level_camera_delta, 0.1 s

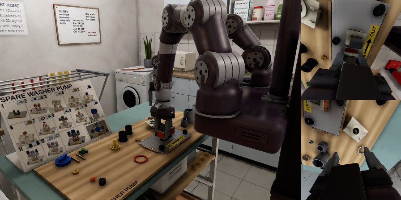R 43 352 1092, 0 100 -1, -99 0 16, 80. L 51 422 890, 0 100 0, 78 0 -63, 42. Base. Camera 482, 0 29 96, 100 1 0

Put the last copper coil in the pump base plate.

R500500500 L500500500500500500514 B500500500
